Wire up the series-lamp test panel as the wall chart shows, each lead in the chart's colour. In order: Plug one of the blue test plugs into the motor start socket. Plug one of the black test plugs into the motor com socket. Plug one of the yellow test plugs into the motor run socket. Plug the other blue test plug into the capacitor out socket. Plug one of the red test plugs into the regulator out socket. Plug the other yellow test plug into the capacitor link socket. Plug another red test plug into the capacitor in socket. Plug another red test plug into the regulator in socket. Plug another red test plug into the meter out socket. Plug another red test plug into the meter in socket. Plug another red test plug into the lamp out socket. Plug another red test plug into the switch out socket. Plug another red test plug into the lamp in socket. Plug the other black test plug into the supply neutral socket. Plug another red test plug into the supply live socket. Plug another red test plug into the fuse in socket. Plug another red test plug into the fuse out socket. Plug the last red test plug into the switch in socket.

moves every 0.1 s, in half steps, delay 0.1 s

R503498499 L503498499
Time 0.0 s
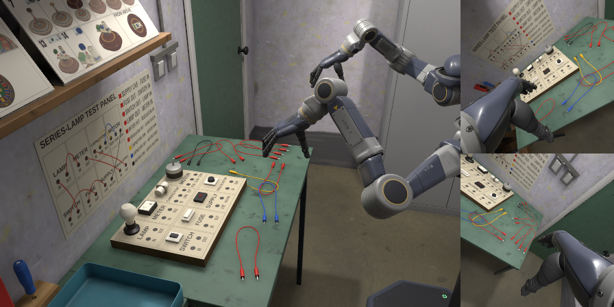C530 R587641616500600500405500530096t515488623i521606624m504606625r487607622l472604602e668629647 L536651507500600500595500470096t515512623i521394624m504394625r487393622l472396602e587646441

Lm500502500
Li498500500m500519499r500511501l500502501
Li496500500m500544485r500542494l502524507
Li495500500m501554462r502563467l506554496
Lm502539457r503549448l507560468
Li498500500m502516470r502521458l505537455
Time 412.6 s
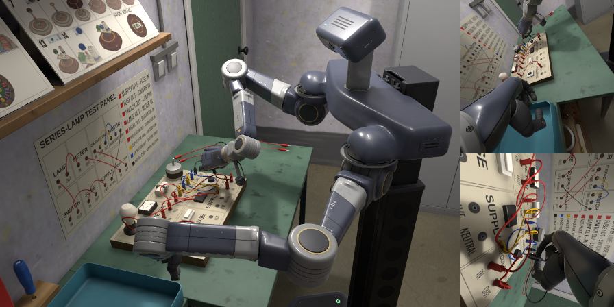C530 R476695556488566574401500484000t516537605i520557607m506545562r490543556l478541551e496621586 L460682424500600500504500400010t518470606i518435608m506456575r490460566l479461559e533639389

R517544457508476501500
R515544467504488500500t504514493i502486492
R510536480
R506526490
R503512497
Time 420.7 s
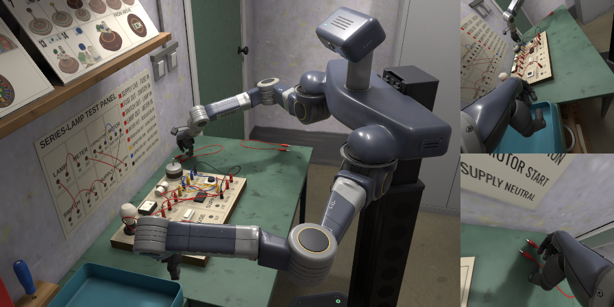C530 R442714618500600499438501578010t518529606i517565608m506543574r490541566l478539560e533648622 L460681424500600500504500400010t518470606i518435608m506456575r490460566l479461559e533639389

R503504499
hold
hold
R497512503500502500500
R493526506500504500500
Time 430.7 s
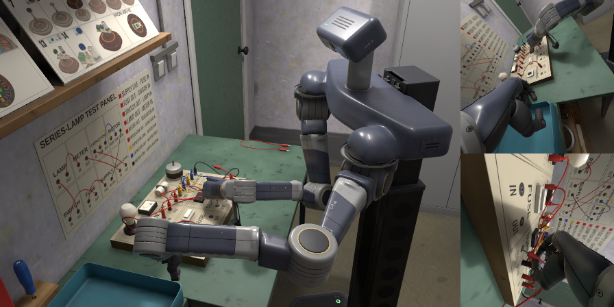C530 R479705535509555583401500511000t518536605i519556607m506545563r490543556l478541551e565703522 L460682423500600500504500400010t518470606i518435608m506456575r490460566l479461559e533639389

R501502498
R502504501
R503504497
R504504495
R503504497
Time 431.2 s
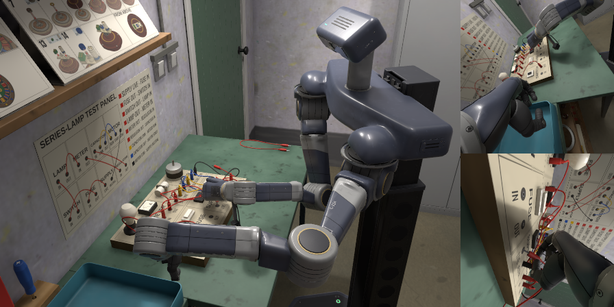C530 R479705533509555583401500511000t518536605i519556607m506545563r490543556l478541551e565703521 L460682423500600500504500400010t518470606i518435608m506456575r490460566l479461559e533639389

R503508499
R503508499500500500500
Ri503487491
hold
hold
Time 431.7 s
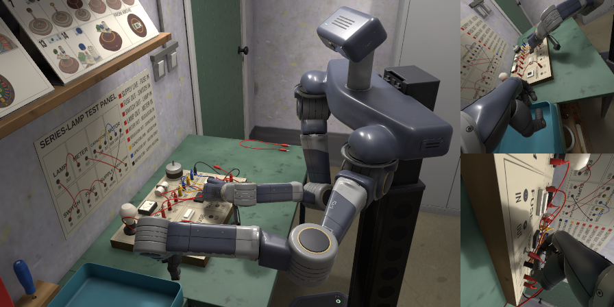C530 R479706533509554583401499511000t517536605i519556607m506545563r490543556l478541551e565703522 L460682424500600500504500400010t518470606i518435608m506456575r490460566l479461559e533639389

R500502494t503511495i503488492
R500500489496498499500t503509496i503489493
R500500485491498501500i502490493
R500502483485500500500t502508496i502490494e503490482
R501504481478500500500e504490480
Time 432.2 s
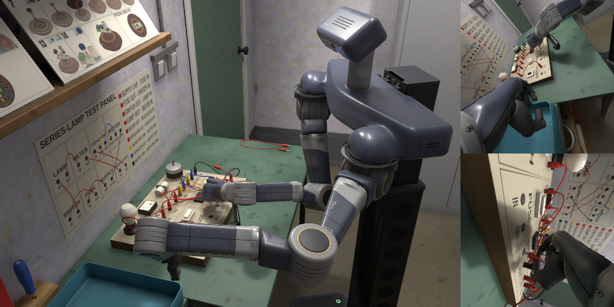C530 R479705531508558581401499511000t517536605i519556607m506545563r490543556l478541551e565702519 L460682423500600500504500400010t518470606i518435608m506456575r490460566l479461559e533639389

R500504483473500502500t503508497i502491495e503492486
R501502492482500502500i502491494e503496493
hold
hold
hold
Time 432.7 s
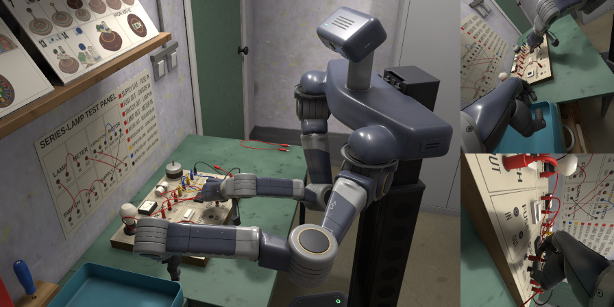C530 R479706528508569572401500511001t518535606i519557608m506545563r490543556l478541551e566701517 L460682423500600500504500400010t518470606i518435608m506456575r490460566l479461559e533639389

Rt501511494i502490494
R504506501t502517489i504484489l500500501
R504512501t502519488i504482488
R504514500t503521488i505481487
R504512500
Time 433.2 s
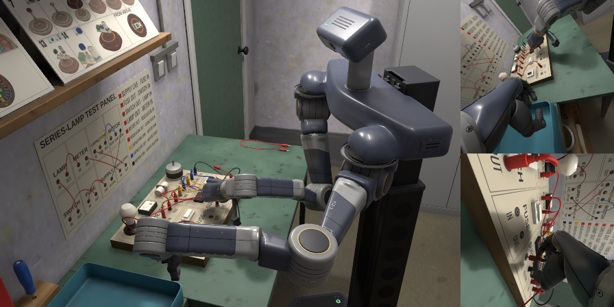C530 R479707528507569572401500511000t517536606i518557608m506545563r490543556l478541551e566701518 L460682423500600500504500400010t518470606i518435608m506456575r490460566l479461559e533639389

R506514500l500501499
R506516500i505480486
R504516501
R503516503
R503518503
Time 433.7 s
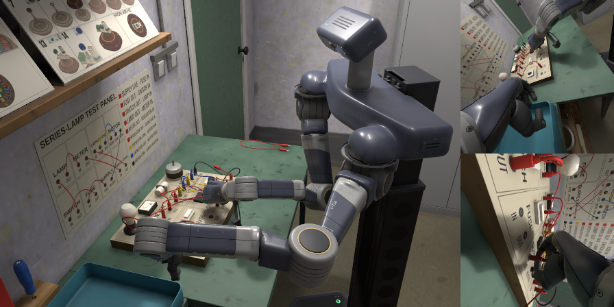C530 R479709527507569572401499511000t516537605i518558609m506545563r490543556l478542551e566702519 L460682423500600500504500400010t518470606i518435608m506456575r490460566l479461559e533639389

R504514501500498500500
R504516501
R503518503499500497500
hold
hold
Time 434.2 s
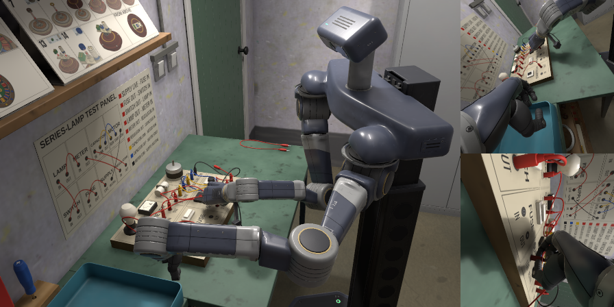C530 R479710527506569572401498510000t515537605i518558609m506545563r490543556l478542551e567702520 L460682423500600500504500400010t518470606i518435608m506456575r490460566l479461559e532639390

hold
R502506501t504515492i504483490
R502500501500500496500t501505498i501494497
R502498501t500499500i500501500
Rt500498500i500502500
Rt500497500i500504500
